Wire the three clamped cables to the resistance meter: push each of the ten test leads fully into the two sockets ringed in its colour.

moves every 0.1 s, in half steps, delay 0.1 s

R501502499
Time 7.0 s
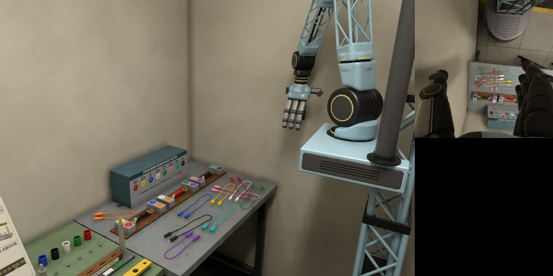C520 R608609625500600501448500414152t500408676i530590678m500590678r470590678e619448554

Ri500503499r500503499
Ri500513494r500513494
Ri500520490r500520490
Ri500528482r500528482
Ri500522485r500522485
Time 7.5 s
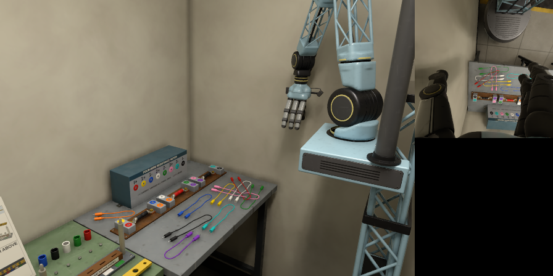C520 R608609625500600501448500414152t500408676i530605671m500590678r470605671e619448554

Ri500515489r500515489
Ri500507494r500507494
hold
hold
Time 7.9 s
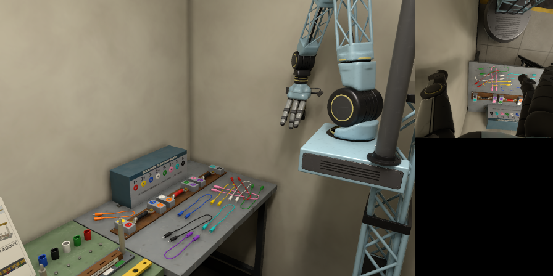C520 R608609625500600501448500414152t500407676i530623659m500590678r470623659e619448554

R504500499t500504500m500497500
R504498499t500507500m500493500
R501498499t500510500m500490500
Rt500511500m500490500
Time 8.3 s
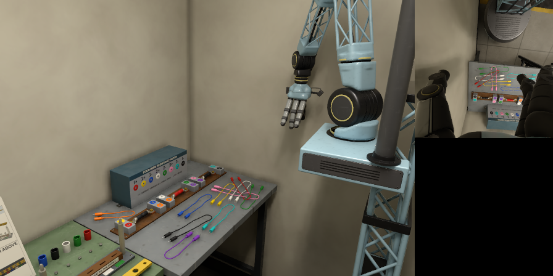C520 R608608625500600501448500414149t500413676i530620661m500585679r470620661e619448554

Rt500510499m500490499
Rt500508499m500490499
Rt500506499m500489499
Rt500506500m500489500
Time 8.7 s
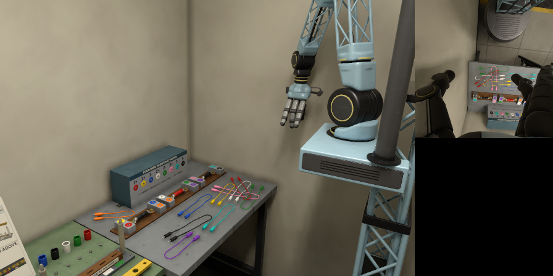C520 R608608625500600501448500414124t500424676i530620661m500571678r470620661e619448553

Rt500507500m500489500
R506502497t500508500m500489500
Rt500508500m500489500
Rt500509500m500489500
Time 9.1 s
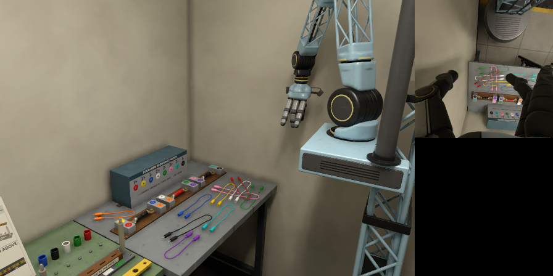C520 R608608625500600500448500414104t500431676i530620661m500558678r470620661e619448553

Rt500509500m500488498
Rt500509500m500488493
Rt500509500m500488488
Rt500509500m500489485
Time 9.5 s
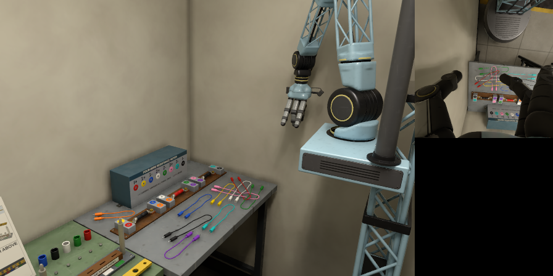C520 R608608625500600501448500414079t500440676i530620661m500543673r470620661e619448553

Rt500509500m500490489
Rt500509496m500490494
Rt500511491m500490498 B500500501
Rt500511486m500490499 B499500506
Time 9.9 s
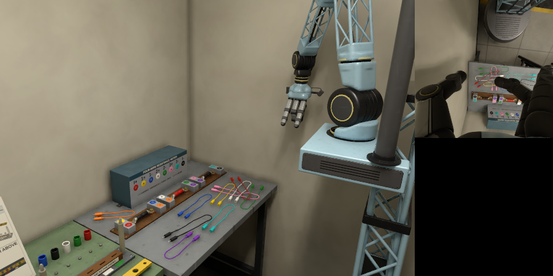C520 R608608625500600501448500414056t500451674i530620661m500530661r470620661e619448553

Rt500511485m500495500 B498500515
Rt500510489m500495500 B497500526
R500502497t500509494 B496500535
Rt500507499m500497500 B495500544
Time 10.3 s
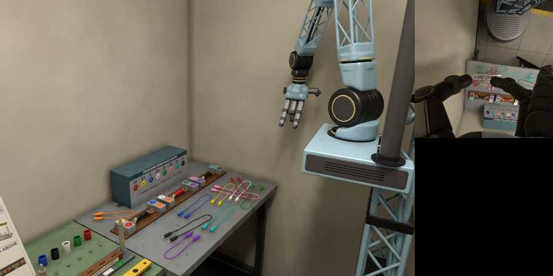C520 R604608622500600500453500412034t500465658i530620661m500522660r470620661e618448552

Rt500506501 B494500552
Rt500505501 B493500559
Rt500506500 B492500564
R496500501t500505500 B492500570
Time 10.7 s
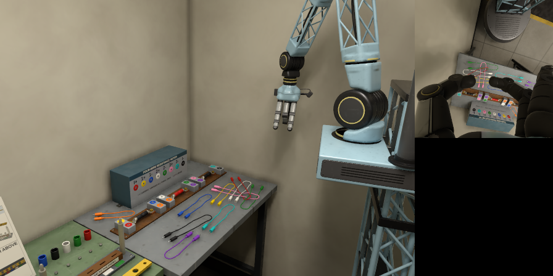C520 R591608613500600501467500406025t500472658i530620661m500520660r470620661e615448548

Rt500505500 B492499575
Rt500501499i500504497m500496498r500504497 B492499578
Rt500499500i500505496m500499500r500505496 B491499578
Rt500501500m500501500 B491499578
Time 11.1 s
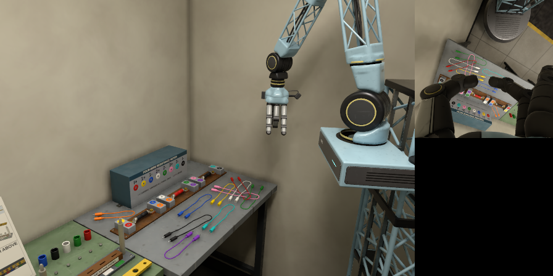C520 R574608598500600500489500401019t500476658i530622660m500519659r470622660e613448539

Rt500502500m500502501 B491499577
B492499575
B492499572
B492499567
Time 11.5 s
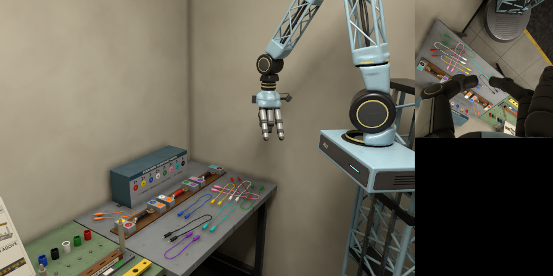C520 R561608579500600500511500401019t500477658i530623658m500520660r470623658e612448531

B492499560
B494499553
B496500545
R499500501 B497500537
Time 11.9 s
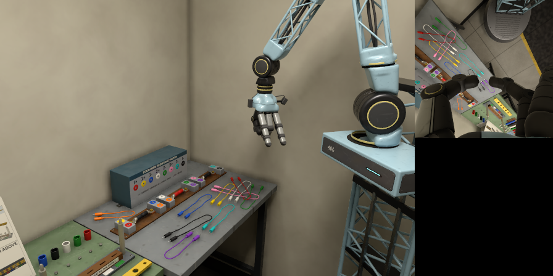C520 R556608564500600500527500404019t500478658i530623658m500520660r470623658e614448523

B497500528
R501500501 B498500519
R501500501
R500500503 B504500502
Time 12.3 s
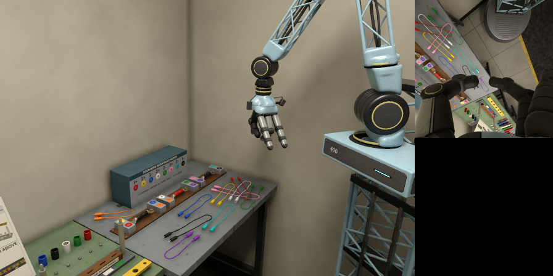C520 R553608555499600500535500406019t500478658i530623658m500520660r470623658e614448520

B514500500
B528500500
R494502497 B540500501
B550500501
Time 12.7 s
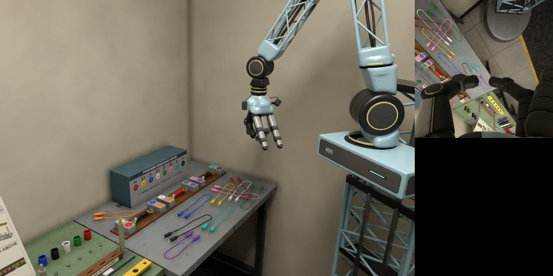C520 R546608553499600500535500406019t500478658i530623658m500520660r470623658e609448518

B557500501
B563500500
B566500501
B566500500
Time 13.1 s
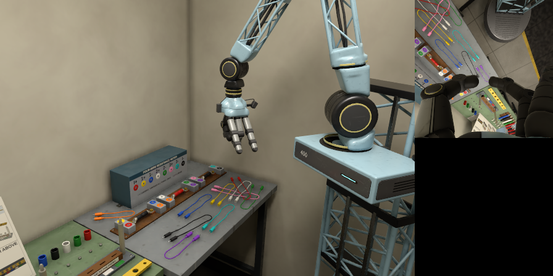C520 R521609545500600500535500406019t500478658i530623658m500520660r470623658e587448510

B563500500
B559500500
B552500500
B542500500
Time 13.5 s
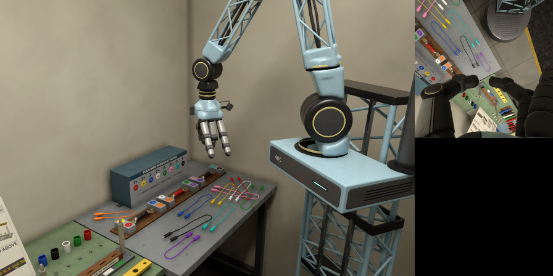C520 R497609535500600500535500406019t500478658i530623658m500520660r470623658e562448500

B530500500
B518500500
B507500498
B500500491
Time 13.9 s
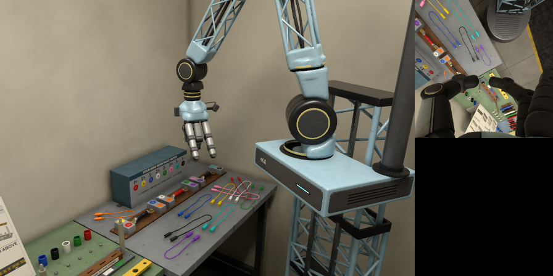C520 R487609531500600500535500406019t500478658i530623658m500520660r470623658e549448495

B499500479
B500500466
R497502503 B500500455
R500500503 B499500446
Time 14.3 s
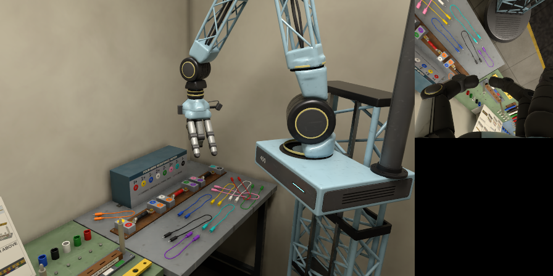C520 R490608536499600500530501405019t500478658i530623658m500520660r470623658e549448498

B500500438
B500500432
B500500428
B500500426
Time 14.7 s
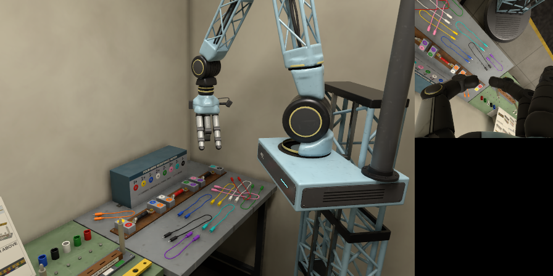C520 R501608556500600500510500401019t500478658i530623658m500520660r470623658e551448505

R503500500 B500500425
B500500427
R500500500 B500500432
B500500438
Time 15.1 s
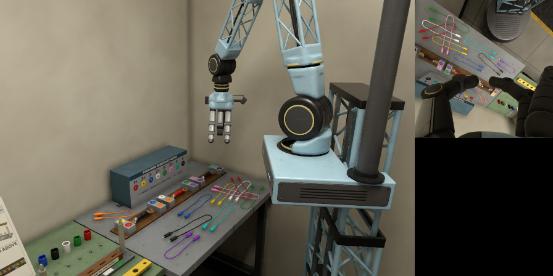C520 R515609572500600500491500400019t500478658i530623658m500520660r470623658e554448514

B500500446
B500500455
B500500466
R499500499 B500500478
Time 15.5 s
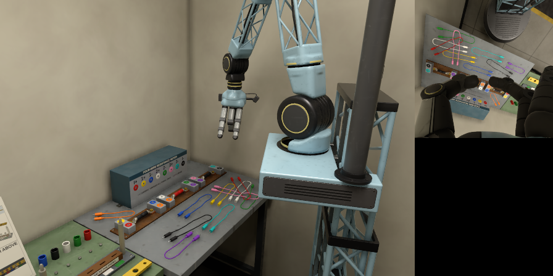C520 R529608584500600500475500403019t500478658i530623658m500520660r470623658e558448520

B500500490
hold
R499500499
hold
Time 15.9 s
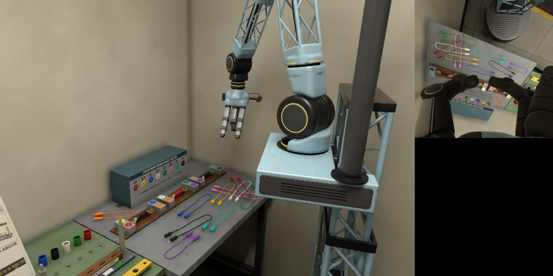C520 R532608586500600500471500404019t500478658i530623658m500520660r470623658e559448521

hold
hold
R487518498503494497500
R472542496507488493500
R455570492511480488500
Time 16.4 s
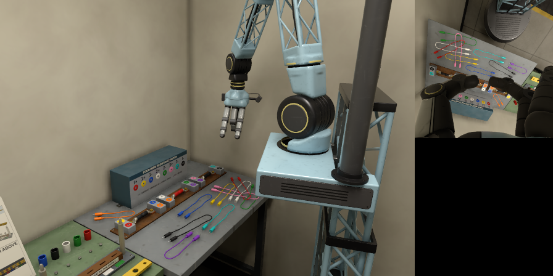C520 R532610586500600501473501404019t500478658i530623658m500520660r470623658e558448522

R447586492512472486500
R445596490509464486500e391546555
R445596490506460486500e394554558
R445596490502458487500e402562562
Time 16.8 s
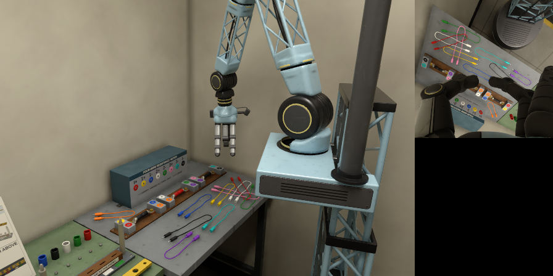C520 R521627585509599509492510401019t500478658i530623658m500520660r470623658e539456531

R444596492499456490500
R445596490493454493500
R444598492490452495500
R445598493487450498500
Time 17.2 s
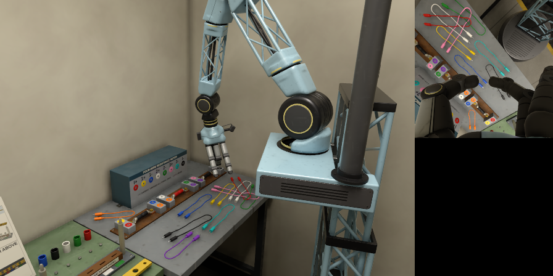C520 R509647583514598512525508404019t500478658i530623658m500520660r470623658e518470543

R445598493483450502500
R448598493480454505500
R448598493478456509500
R446598494477460513500
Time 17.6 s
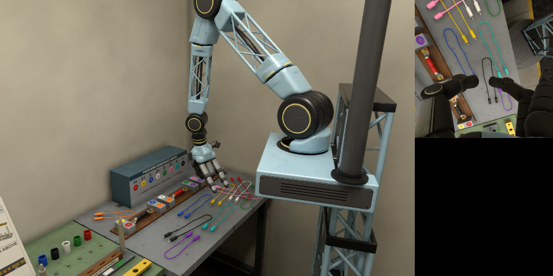C520 R498668581512599505557497418019t500478658i530623658m500520660r470623658e507487560

R446596494475464517500
R453590496476470519500
R460580498481478517500e560596611
R475564499488486514500e548582583
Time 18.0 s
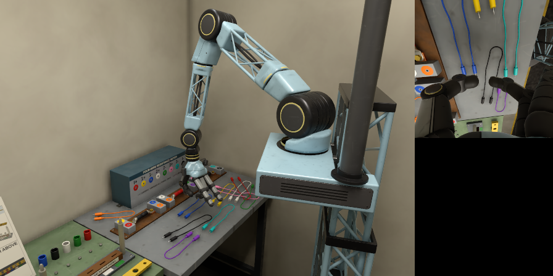C520 R486689580504600491578491438019t500478658i530623658m500520660r470623658e512508584

R489550499494494508500
R499530499497498506500
R500512500
hold
